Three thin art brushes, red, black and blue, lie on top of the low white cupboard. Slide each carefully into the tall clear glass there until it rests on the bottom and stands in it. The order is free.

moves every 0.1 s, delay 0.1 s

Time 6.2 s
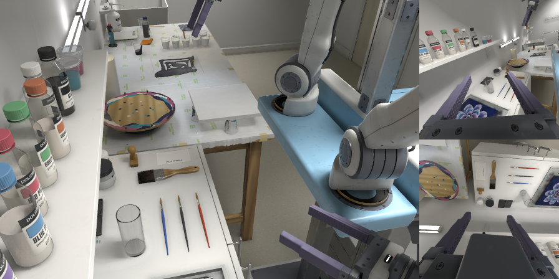C536 R483585505458590488519496402080e572528474 L531611347427507568568512572080e578543342

hold
R498503499500498500500
R494509496499494499500
R487521491499486499500
R479535485497478499500
R473548478496470499500
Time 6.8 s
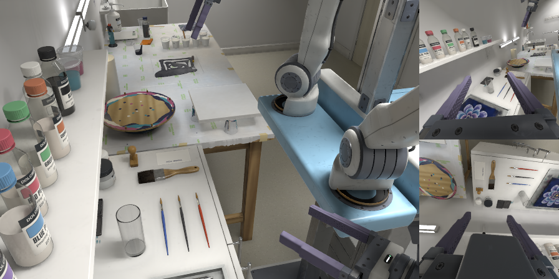C536 R481588504459590485524495403080e570528475 L531611347427507568568512572080e578543342

R470559472495464500500
R471566467494462501500
R474570464493462503500
R479571462493463504500
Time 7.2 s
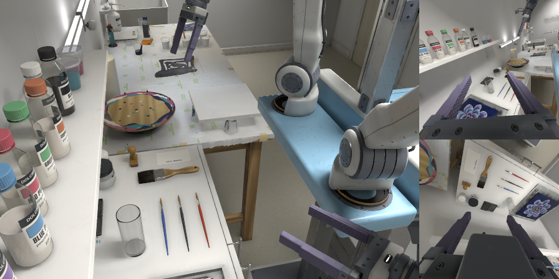C536 R472604497469589468556490418080e555527484 L531611347427507568568512572080e578543342

R484572462493465505500
R490573461493467506500
R495573461492468506460
R501573461492470506460
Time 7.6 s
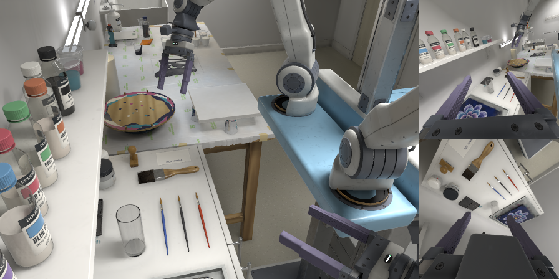C536 R466627485481585451584488447080e534531492 L531611347427507568568512572080e578543342

R506573461493472507471
R511574462493474507500
R516573463494475507500
R521573464494477506500
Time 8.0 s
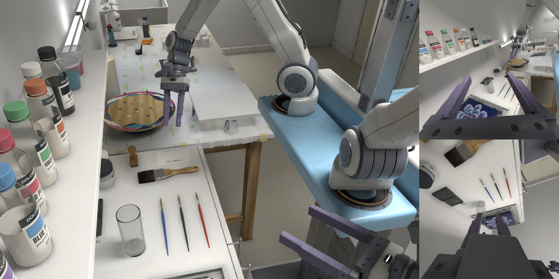C536 R467650472493580440597491476030e514542496 L531611347427507568568512572080e578543342

R525572466495478506500
R529572468495480505500
R533571470496481505500
R534569473497483504500
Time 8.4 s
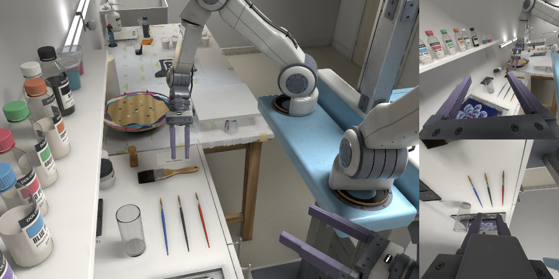C536 R474673461504576435600496501030e497557497 L531611347427507568568512572080e578543342

R533565477499486503500
R527554482500490502500
R519541488500494501500
R512526493
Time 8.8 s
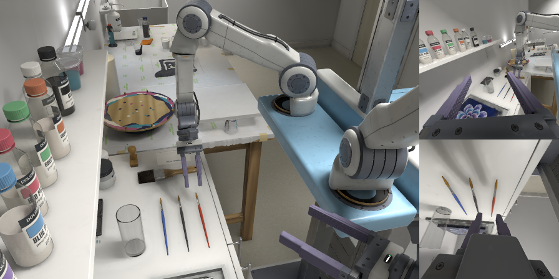C536 R484694453512574434598500518030e485574494 L531611347427507568568512572080e578543342

hold
R503505498500499500500
R500501499
hold
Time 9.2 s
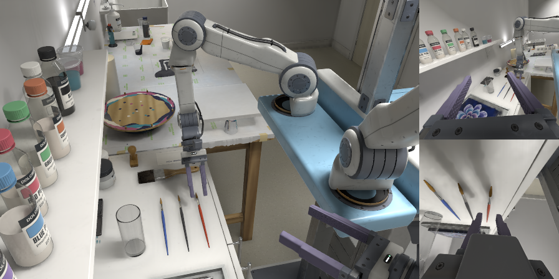C536 R487701451514574434598500520030e483580493 L531611347427507568568512572080e578543342

hold
R500501500
R501505497
R501510494
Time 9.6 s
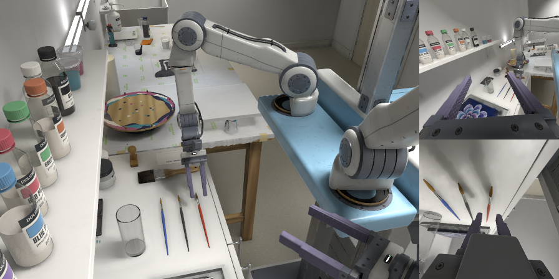C536 R487701451514574434598500521030e483580492 L531611347427507568568512572080e578543342

R501518491
R502523491
R501522493
R501517496
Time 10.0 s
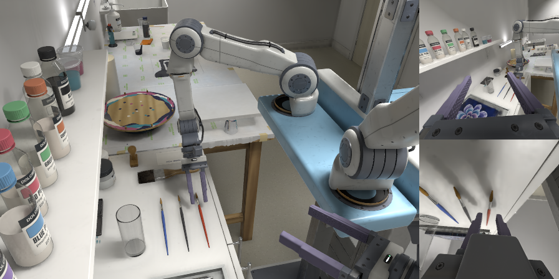C536 R487707449514574434598500521030e481585491 L531611347427507568568512572080e578543342

R500510498
hold
hold
R500500500500500500470
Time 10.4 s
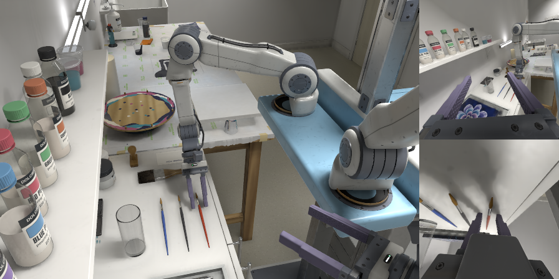C536 R487710448514574434598500521030e480589490 L531611347427507568568512572080e578543342

hold
hold
R500500500
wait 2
R500492500
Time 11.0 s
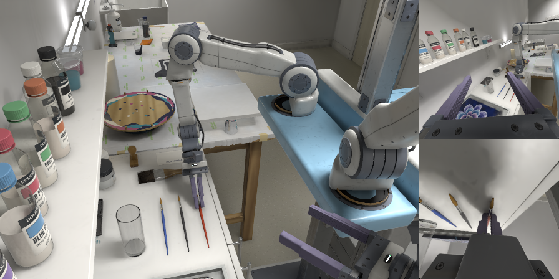C536 R487710448514574434598500521007e480589490 L531611347427507568568512572080e578543342

R499482500500499501500
R498464498499495507500
R497447496497489514500
R494433493495480525500
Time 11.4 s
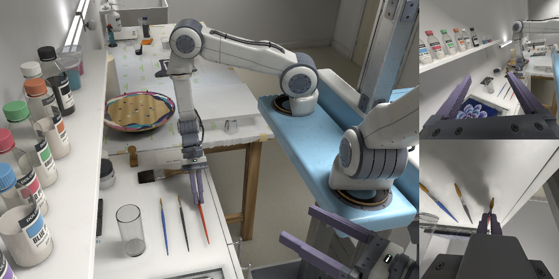C536 R487703448513574435597504523007e481584489 L531611347427507568568512572080e578543342

R492425491494471535500
R489422489494466542500
R486421487495463545500
R483423484496463547500
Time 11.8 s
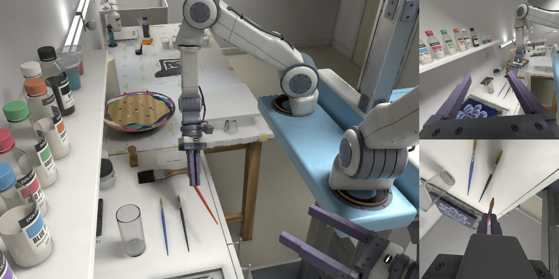C536 R484680445505574433578539549007e491563487 L531611347427507568568512572080e578543342

R480425482497463548500
R477429481498463548500
R474433480499464549500
R471439478501464549500
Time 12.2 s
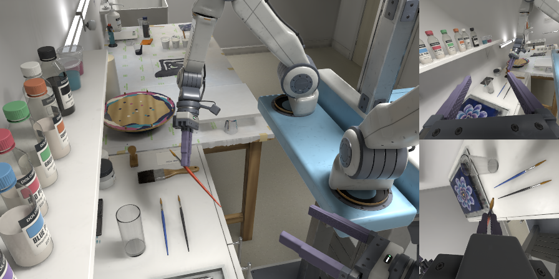C536 R477657439494572431525568569007e508545483 L531611347427507568568512572080e578543342

R469446476503465550500
R466453475504466551500
R464460473506468551500
R461467472507469552500
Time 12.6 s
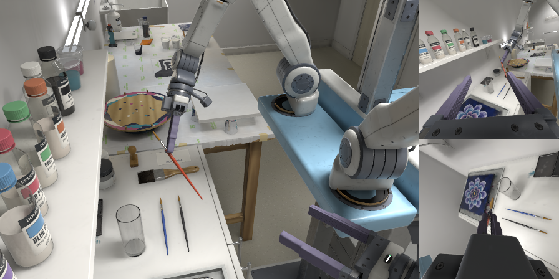C536 R467640432482568429461561568007e520537480 L531611347427507568568512572080e578543342

R459473470509470551500
R456481467510473548500
R454488466510478542500
R460495470507485530500
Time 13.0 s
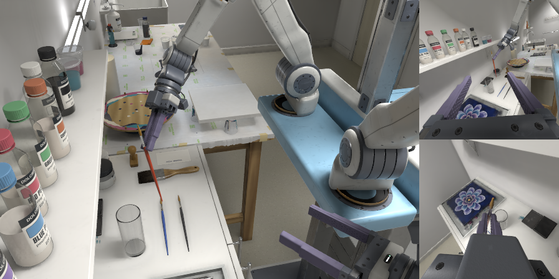C536 R454632423470562428418521552007e521536477 L531611347427507568568512572080e578543342

R470499477505491518500
R482500486
R491500493
hold
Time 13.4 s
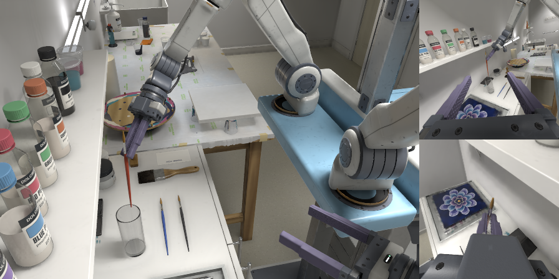C536 R445631415465559428410501544007e516539473 L531611347427507568568512572080e578543342

hold
hold
R500507500
R499515499
R497530495505500498500
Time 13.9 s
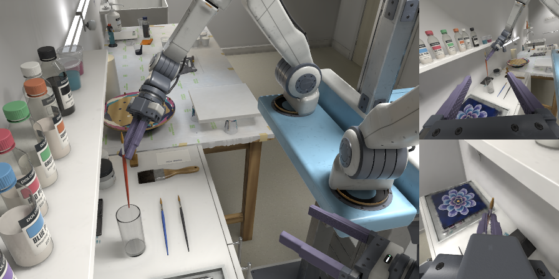C536 R444632415465559428410500544007e515540472 L531611347427507568568512572080e578543342

R494542490510500496500
R492552485515500494500
R492557483518500492500
R492558483518500492500
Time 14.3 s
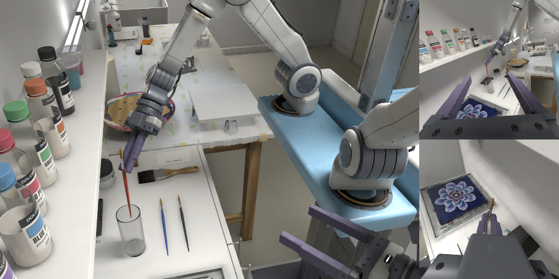C536 R443641413467564431410500543007e509545468 L531611347427507568568512572080e578543342

R492555483518500493500
R492548485515500494500
R493540488512500495500
R495530492508500497500
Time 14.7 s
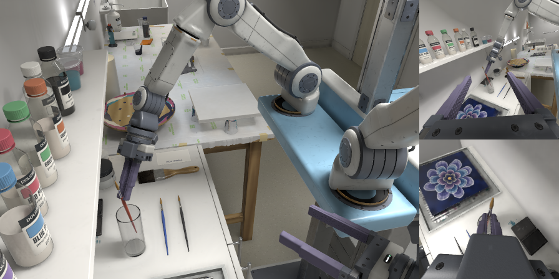C536 R441661407474581447410500543007e502554459 L531611347427507568568512572080e578543342

R497523495505500498500
R499516497503500499500
R500511499502500499523
R500506499
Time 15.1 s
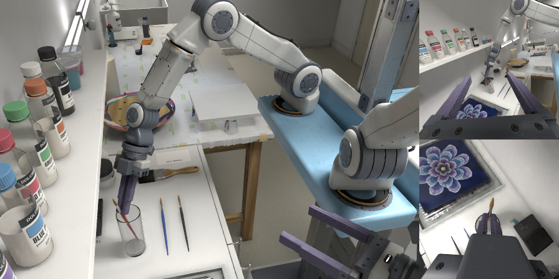C536 R439669405477585453410499543007e498560455 L531611347427507568568512572080e578543342

hold
hold
hold
hold
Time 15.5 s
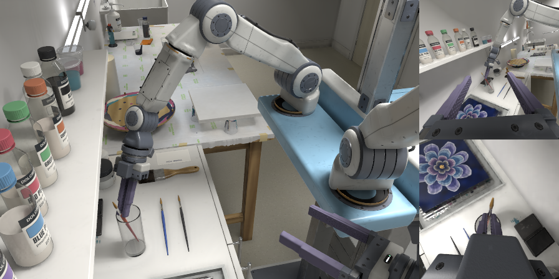C536 R439671405477586454410499543007e498561454 L531611347427507568568512572080e578543342

hold
hold
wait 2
R503496505499501500500
R505492511498503498500
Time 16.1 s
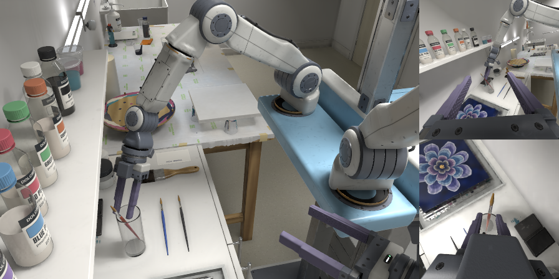C536 R439671405478586453410499543030e498561454 L531611347427507568568512572080e578543342

R509489517493513491500
R512489521487523484500
R514491522483533476500
R516494523480538470500
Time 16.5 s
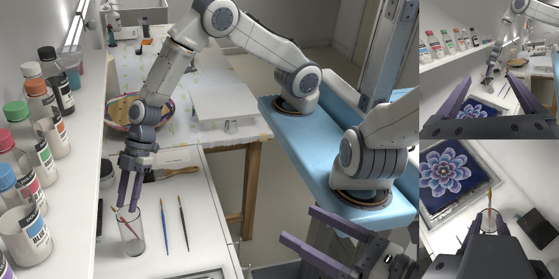C536 R442668409478584451415509552030e499558458 L531611347427507568568512572080e578543342

R516497523480541465500
R517500524481541462500
R517504524483540460500
R517507524486540458500
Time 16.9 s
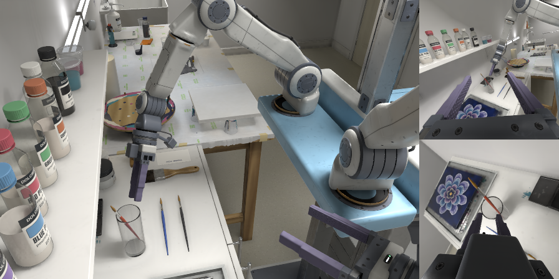C536 R447667416484579441453546575030e498556465 L531611347427507568568512572080e578543342

R517511525488539456500
R517515526490539455500
R518519528493538454500
R519524528495538453500
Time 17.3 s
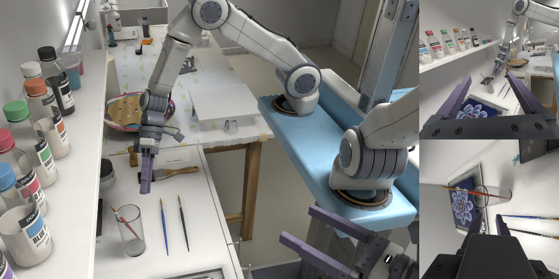C536 R452670424493575435513566574030e494559472 L531611347427507568568512572080e578543342

R521529529498537453500
R523535531500537453500
R525542533503537453500
R528548534505535454500
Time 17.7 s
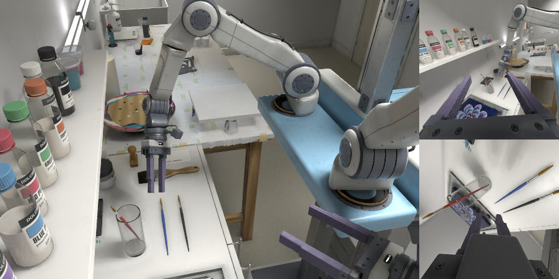C536 R458678433503573432570547554030e489566478 L531611347427507568568512572080e578543342

R529551533505529462500
R529550531505522472500
R525541525503513483500
R519530518
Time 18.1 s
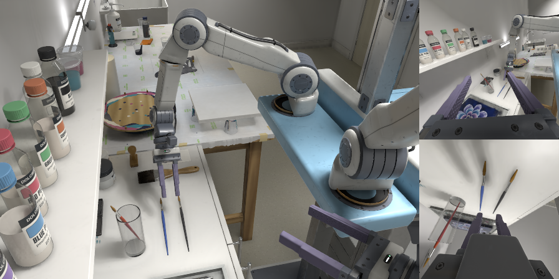C536 R467694443513573433596508527030e483578485 L531611347427507568568512572080e578543342

R511517511
R506508505501501499500
hold
hold
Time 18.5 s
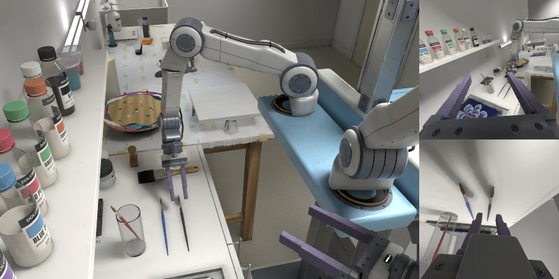C536 R472701448514573433598500521030e481584489 L531611347427507568568512572080e578543342

hold
hold
R500505497
R501510494
R502518491
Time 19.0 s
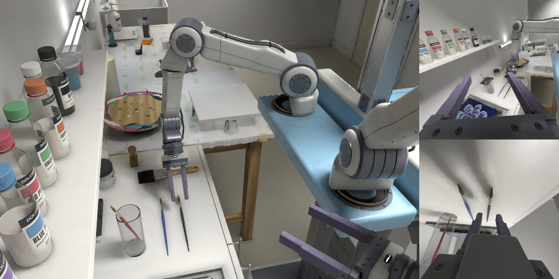C536 R472702448514573433598500521030e481584489 L531611347427507568568512572080e578543342

R502522491
R502521493
R501516496
hold
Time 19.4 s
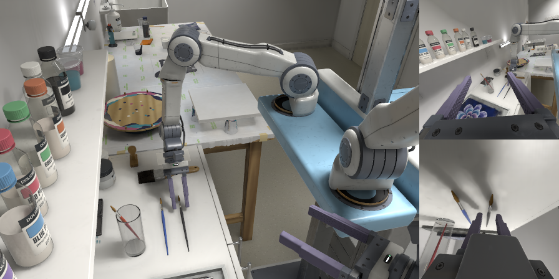C536 R473708445515573433598500521030e479589487 L531611347427507568568512572080e578543342

R500504499
hold
R500501500500500500470
hold
